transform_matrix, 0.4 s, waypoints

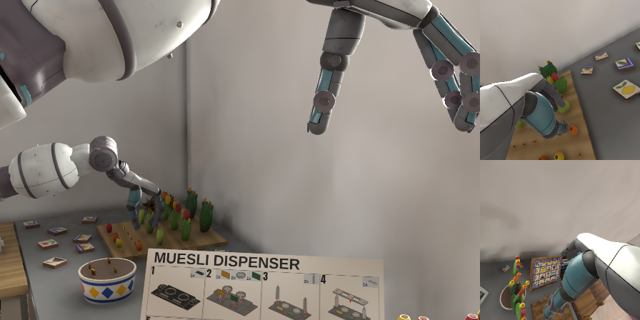R 696 -651 560, 8 -6 -99, 80 -59 10, 119, tips 21 -14 152, 30 130 154, 6 130 155. L 637 446 101, 0 1 -100, -96 -28 0, 33, tips 21 -31 154, 34 -85 155, 9 -85 155. Camera 363 -1115 629, 34 92 -21, 94 -35 1
right matrix: 0.597 0.798 0.083 0.696 0.802 -0.594 -0.061 -0.651 0.000 0.103 -0.995 0.560; gripper: 0.119; thumb: 0.021 -0.014 0.152; index: 0.030 0.130 0.154; middle: 0.006 0.130 0.155
left matrix: 0.279 -0.960 -0.001 0.637 -0.960 -0.279 0.006 0.446 -0.006 0.000 -1.000 0.101; gripper: 0.033; thumb: 0.021 -0.031 0.154; index: 0.034 -0.085 0.155; middle: 0.009 -0.085 0.155

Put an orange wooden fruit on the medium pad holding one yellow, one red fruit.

right matrix: 0.594 0.801 0.078 0.696 0.805 -0.591 -0.056 -0.651 0.001 0.096 -0.995 0.560
left matrix: 0.397 -0.918 0.000 0.615 -0.918 -0.397 -0.001 0.443 0.001 0.000 -1.000 0.067; gripper: 0.034
